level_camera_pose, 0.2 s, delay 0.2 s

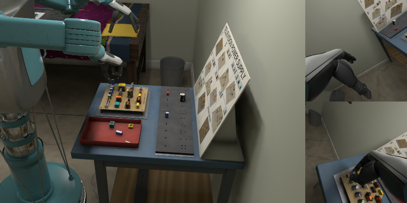R -144 593 1025, 1 100 0, 90 0 44, 2, tips 15 35 124, 16 58 125, 7 45 63. L -122 485 1293, 0 100 0, -99 0 -11, 96, tips 15 12 123, 21 -106 124, 4 -106 125. Base. Camera 654, 1 56 83, 100 -2 0
R464648506501600500590500544002t500500500i500500500m500500500 L470621573500600500401500489096t500500500i500500500m500500500 B500500500

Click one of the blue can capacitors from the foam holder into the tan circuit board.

R464649506500600500590500544000t501509497i501492497 L469621573
